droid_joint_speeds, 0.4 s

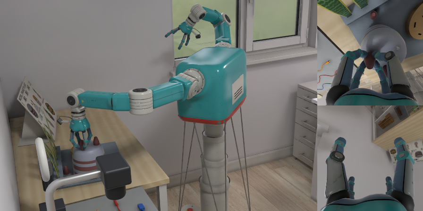R joints 97 91 -35 139 105 -98 30, 329 -278 434, 64 1 -76, 53 72 46, 126, tips 0 -73 123, 72 0 123, 0 72 123, -72 0 123. L joints 18 95 -19 86 95 -87 152, 373 621 162, 1 1 -100, 89 -46 0, 20, tips 0 16 123, 17 0 123, 0 -18 122, -16 0 123. Torso joints 438. Base. Camera -674 1853 920, 44 -82 -35, -89 -46 -5

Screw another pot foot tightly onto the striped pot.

[0.00, 0.00, 0.00, 0.00, 0.00, 0.00, 0.00, 0.00, 0.000, 0.000, 0.000, 0.000, 0.000, 0.000, 0.000, 0.000, 0.000, 0.000, 0.000, 0.000, -0.01, -0.01, 0.00, 0.00, -0.01, 0.01, 0.00, 0.96, 0.000, 0.000, 0.000, 0.001, 0.003, -0.001, 0.000, 0.000, 0.000, 0.000, 0.000, 0.000, 0.000, 0.000, 0.000, 0.000]
